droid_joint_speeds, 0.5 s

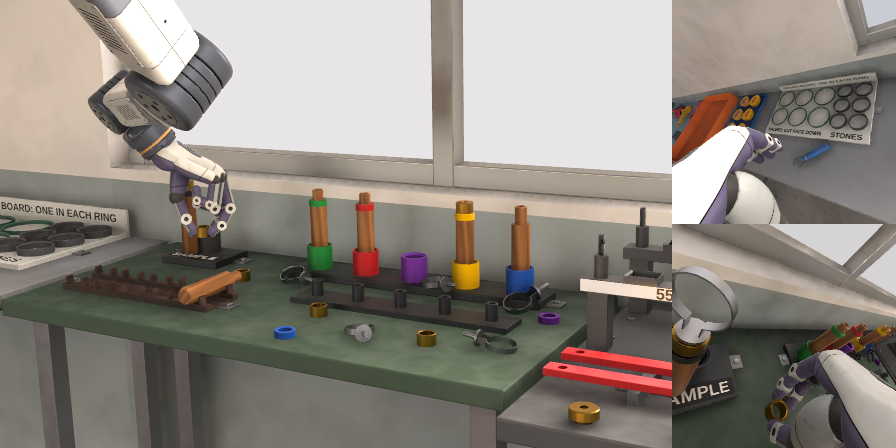R joints 42 29 -42 57 10 -93 107, 608 -422 878, 0 0 -100, -3 -100 0, 15, tips 15 33 124, 24 64 125, 6 60 125, -9 40 60, -21 40 54. L joints 56 4 -45 93 17 -103 46, 609 -5 1147, 0 0 -100, -100 0 0, 96, tips 15 12 123, 21 -106 124, 4 -106 125, -13 -107 122, -28 -104 102. Torso joints 842. Base. Camera -955 -277 1220, 95 -21 -22, -23 -97 -3

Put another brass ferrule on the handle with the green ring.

[-0.15, 0.52, 0.21, 0.41, 0.22, 0.09, -0.44, 1.00, 0.000, 0.000, 0.000, 0.000, 0.000, 0.000, 0.000, 0.000, 0.000, -0.002, 0.003, -0.003, -0.001, 0.005, -0.006, 0.00, 0.00, 0.00, 0.00, 0.00, 0.00, 0.00, 0.00, 0.000, 0.000, 0.000, 0.000, 0.000, 0.000, 0.000, 0.000, 0.000, 0.000, 0.000, 0.000, 0.000, 0.000, 0.000, 0.000, 0.000, 0.000, 0.000]
